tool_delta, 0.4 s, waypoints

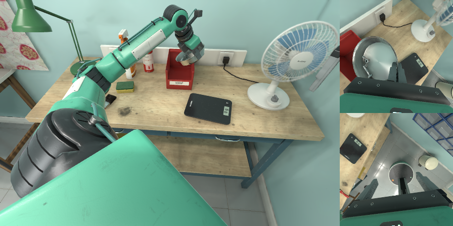R 328 213 222, 0 100 0, 65 0 -76, 110. L 124 396 702, 50 83 23, 48 -5 -87, 3. Camera 631, 0 74 67, 100 0 0

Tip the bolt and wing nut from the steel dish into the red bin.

R500500500500500500500 L540472497478523489497
